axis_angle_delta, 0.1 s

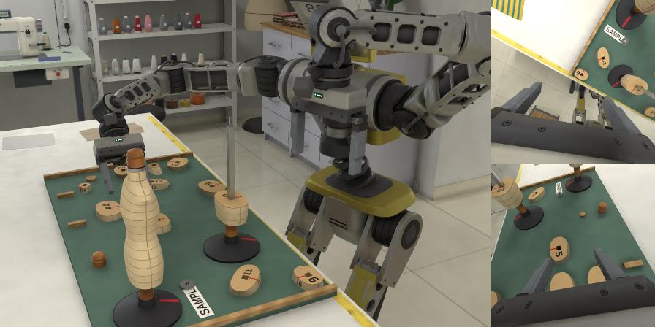R 503 -228 93, 21 72 -67, 96 -28 0, 74. L 419 274 287, 0 0 -100, 0 -100 0, 110. Base. Camera 1074 810 613, -62 -69 -38, -74 67 0

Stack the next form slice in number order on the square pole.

right position: 2.0 -3.7 -1.4; rotation: -0.84 -0.53 -0.08 0.3
left position: 0.0 0.0 0.0
base: 0.0 0.0 0.0
